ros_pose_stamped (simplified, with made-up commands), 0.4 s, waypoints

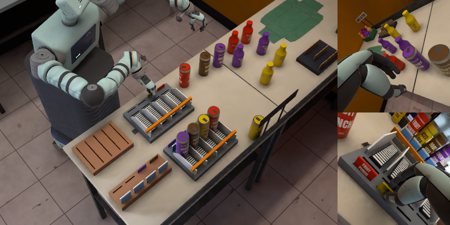R 490 5 45, 5 2 -100, 97 -23 4, 2, tips 14 33 104, 18 48 105, 4 47 103. L 551 342 213, 0 0 -100, -83 -56 0, 23, tips 13 -22 104, 20 -57 105, 5 -57 105. Base. Camera 1129 -915 1511, -29 49 -82, 86 51 0
right_pose: {position: {x: 0.4904, y: 0.0050, z: 0.0450}, orientation: {x: 0.784, y: 0.620, z: 0.025, w: 0.007}}
right_gripper: {position: 0.0019}
right_thumb: {thumb_x: 0.0136, thumb_y: 0.0327, thumb_z: 0.1042}
right_index: {index_x: 0.0180, index_y: 0.0478, index_z: 0.1047}
right_middle: {middle_x: 0.0045, middle_y: 0.0467, middle_z: 0.1034}
left_pose: {position: {x: 0.5509, y: 0.3422, z: 0.2128}, orientation: {x: -0.883, y: 0.470, z: -0.002, w: 0.001}}
left_gripper: {position: 0.0228}
left_thumb: {thumb_x: 0.0126, thumb_y: -0.0217, thumb_z: 0.1044}
left_index: {index_x: 0.0203, index_y: -0.0572, index_z: 0.1053}
left_middle: {middle_x: 0.0053, middle_y: -0.0570, middle_z: 0.1055}
base: {forward: 0.0000, left: 0.0000, turn_left: 0.000}

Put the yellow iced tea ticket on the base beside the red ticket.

right_pose: {position: {x: 0.4902, y: 0.0052, z: 0.0440}, orientation: {x: 0.785, y: 0.619, z: 0.025, w: 0.007}}
right_gripper: {position: 0.0114}
right_thumb: {thumb_x: 0.0135, thumb_y: 0.0269, thumb_z: 0.1042}
right_index: {index_x: 0.0180, index_y: 0.0521, index_z: 0.1046}
right_middle: {middle_x: 0.0045, middle_y: 0.0503, middle_z: 0.1035}
left_pose: {position: {x: 0.5511, y: 0.3414, z: 0.2132}, orientation: {x: -0.883, y: 0.470, z: -0.002, w: 0.001}}
left_gripper: {position: 0.0227}
left_thumb: {thumb_x: 0.0122, thumb_y: -0.0209, thumb_z: 0.1039}
left_index: {index_x: 0.0203, index_y: -0.0571, index_z: 0.1053}
left_middle: {middle_x: 0.0046, middle_y: -0.0573, middle_z: 0.1052}
base: {forward: 0.0000, left: -0.0001, turn_left: 0.000}
